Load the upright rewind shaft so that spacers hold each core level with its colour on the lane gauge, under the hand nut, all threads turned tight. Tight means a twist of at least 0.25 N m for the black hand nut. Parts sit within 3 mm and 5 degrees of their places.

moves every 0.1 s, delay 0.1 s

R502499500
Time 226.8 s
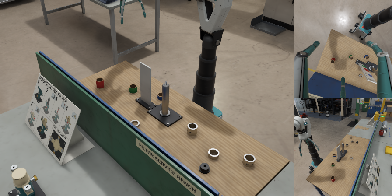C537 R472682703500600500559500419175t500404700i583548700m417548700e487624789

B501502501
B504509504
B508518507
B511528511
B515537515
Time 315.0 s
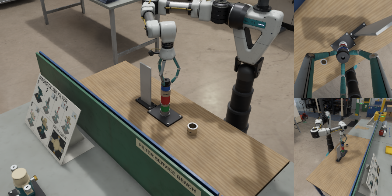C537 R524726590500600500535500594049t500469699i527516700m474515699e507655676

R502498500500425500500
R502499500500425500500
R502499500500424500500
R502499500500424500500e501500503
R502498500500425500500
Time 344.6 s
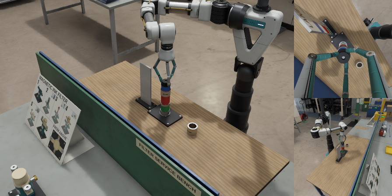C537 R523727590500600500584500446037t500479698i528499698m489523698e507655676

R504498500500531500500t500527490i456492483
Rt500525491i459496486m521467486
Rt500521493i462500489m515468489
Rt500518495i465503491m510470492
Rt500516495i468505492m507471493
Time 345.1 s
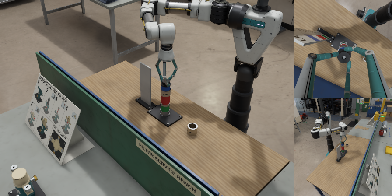C537 R523727590500600501567501426039t500479697i529494698m496527697e507655676

Rt500515496i471502493m508476494
Rt500508498i481506496m503480496
Rt500492501i505513502m490490500
Rt500482501i518520503m478497501
Rt500480502i520522504m474499502
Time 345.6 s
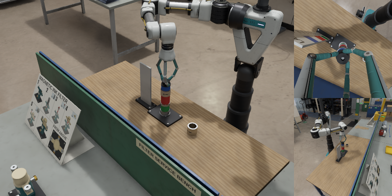C537 R524727590500600500567500425036t500474698i523497697m487521698e507655676

Rt500487501i513519501m477502501
Rt500496500i502510500m491499500
Rm499498500
Rt500501500i498500500
hold
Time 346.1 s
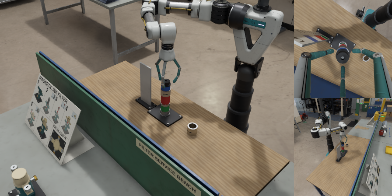C537 R524727590500600500566500425072t500458699i537521699m463521699e507655676

R501498500
R501497500
R502493500
R503479501
R506465502
R517455507
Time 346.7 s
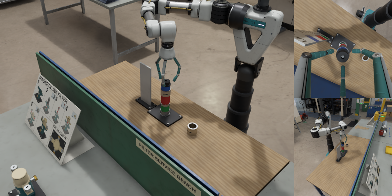C537 R524723590500600500566500425070t500459699i536521699m464521699e507654676

R531454513
R544458519
R550465522
R547474521e503489507
R539481517e502492506
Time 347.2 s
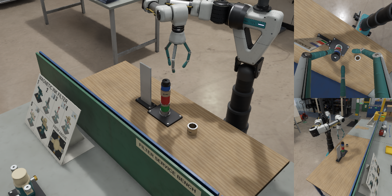C537 R538706596499600500566500425070t500459699i536521699m464521699e507650677

R525488511
hold
hold
hold
hold
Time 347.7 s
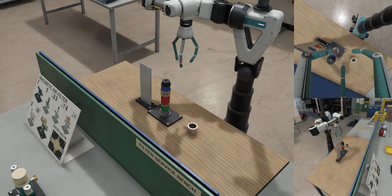C537 R546702600500600500566500425070t500459699i536521699m464521699e507647677

hold
hold
hold
hold
hold
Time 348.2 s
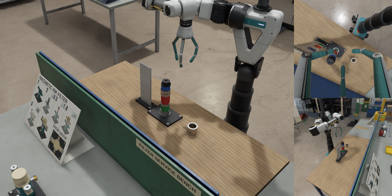C537 R546702600500600500566500425070t500459699i536521699m464521699e507648677

hold
hold
hold
hold
hold
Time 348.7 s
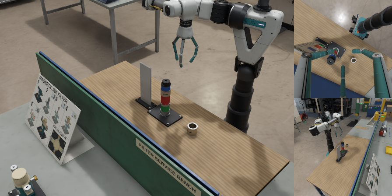C537 R546702600500600500566500425070t500459699i536521699m464521699e507648677

done
